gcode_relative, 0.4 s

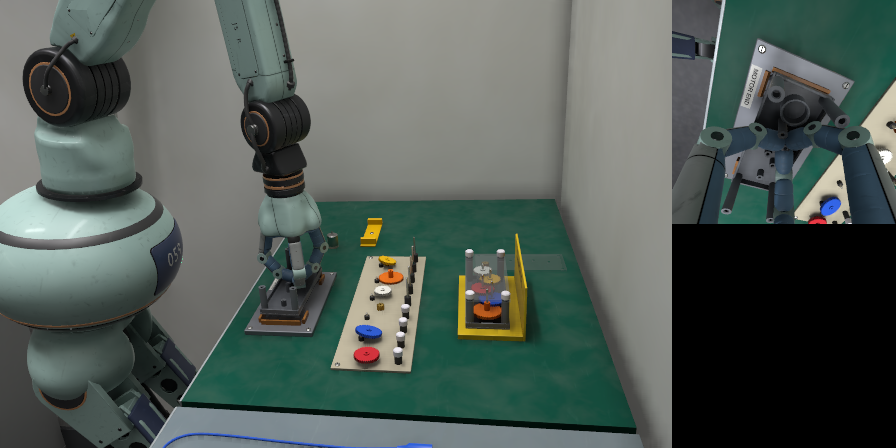R 303 -123 29, 1 0 -100, 95 -30 2, 3, tips 0 -8 132, 9 5 132, -9 5 132. Base. Camera 426 -980 475, -6 92 -38, 100 3 -8

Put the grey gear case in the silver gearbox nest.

G91 G1 X-0.6 Y-2.7 Z-10.6 A0.1 B-0.3 C1.5 S0.0
